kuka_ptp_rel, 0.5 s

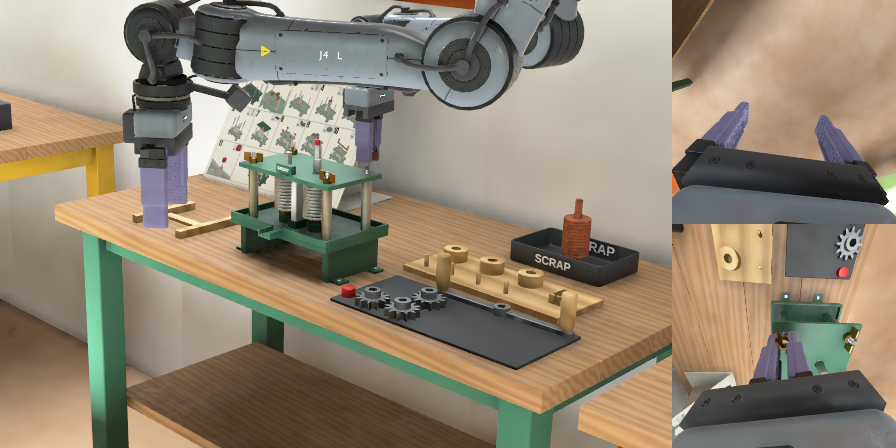R joints 0 0 43 88 0 -88 -16, 328 -510 210, 0 0 -100, 45 89 0, 14. L joints 20 -4 -12 76 2 -96 10, 536 139 293, 0 0 -100, 0 100 0, 94. Torso joints 756. Camera 230 1414 673, 8 -95 -29, -100 -9 2

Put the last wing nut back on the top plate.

R: PTP_REL {A1 -0.02, A2 0.59, A3 -0.80, A4 -3.21, A5 0.13, A6 3.02, A7 0.33}
R: GRIP(0.0)
